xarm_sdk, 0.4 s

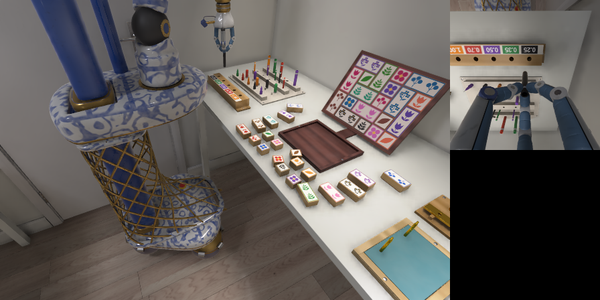R 392 195 971, 1 0 -100, 49 87 0, 7, tips 0 -12 145, 10 5 145, -9 5 145. Base. Camera -65 -799 1312, 31 69 -65, 91 -42 -2
arm.set_servo_cartesian([392.5, 195.0, 971.4, 179.8, 0.5, 150.6])
arm.set_gripper_position(42)
arm.move_thumb(0.0, -12.3, 145.2)
arm.move_index(10.1, 5.2, 145.2)
arm.move_middle(-9.4, 5.4, 145.3)
base.move(0.0, 0.0, 0.0)

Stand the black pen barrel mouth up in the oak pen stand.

arm.set_servo_cartesian([368.0, 209.0, 965.8, 179.8, 0.1, 150.6])
arm.set_gripper_position(0)
arm.move_thumb(0.0, 2.2, 137.2)
arm.move_index(-9.4, -4.7, 132.7)
arm.move_middle(8.1, -6.6, 132.8)
base.move(0.1, 0.0, 0.0)
